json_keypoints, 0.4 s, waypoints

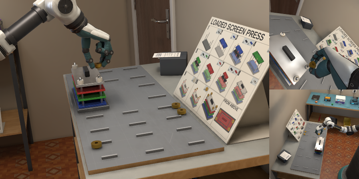R 608 -341 1026, 0 0 -100, 100 0 0, 19, tips 15 28 125, 24 63 125, 6 62 125, -10 43 56, -22 42 51. Base. Camera 69 -1405 1327, 50 80 -32, 83 -55 -7
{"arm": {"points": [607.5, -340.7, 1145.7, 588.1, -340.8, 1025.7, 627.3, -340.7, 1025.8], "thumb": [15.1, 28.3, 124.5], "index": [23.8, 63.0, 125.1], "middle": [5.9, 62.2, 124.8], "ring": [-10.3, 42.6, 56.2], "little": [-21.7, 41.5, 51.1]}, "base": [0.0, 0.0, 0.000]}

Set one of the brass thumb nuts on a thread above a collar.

{"arm": {"points": [608.5, -339.1, 1121.7, 596.7, -339.0, 1001.7, 621.0, -339.1, 1001.8], "thumb": [16.9, 44.8, 120.1], "index": [22.1, 53.3, 122.2], "middle": [5.6, 55.1, 122.0], "ring": [-10.7, 42.2, 55.8], "little": [-21.3, 41.5, 51.0]}, "base": [0.0, -0.1, 0.000]}
